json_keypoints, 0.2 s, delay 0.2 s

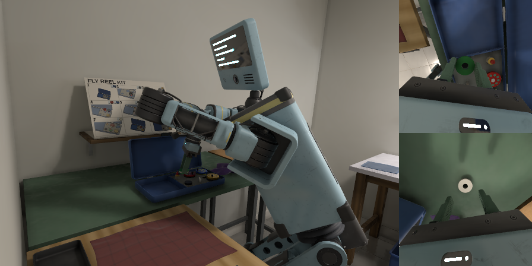R 501 -307 86, -1 -1 -100, 25 -97 1, 60. L 396 82 97, 21 15 -97, 56 -83 -1, 43. Base. Camera -18 959 432, 36 -91 -18, -92 -38 5
{"right": {"points": [501.8, -305.7, 206.1, 490.9, -267.8, 85.9, 511.1, -345.6, 86.4]}, "left": {"points": [371.1, 64.0, 212.9, 414.3, 56.4, 96.8, 378.7, 108.4, 97.3]}, "base": [0.0, 0.0, 0.000]}

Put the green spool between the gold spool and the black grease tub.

{"right": {"points": [501.7, -305.7, 205.8, 490.8, -267.9, 85.6, 511.0, -345.6, 86.1]}, "left": {"points": [328.5, -0.6, 216.3, 370.6, -7.6, 100.1, 336.5, 42.3, 100.5]}, "base": [-0.1, -0.2, 0.000]}
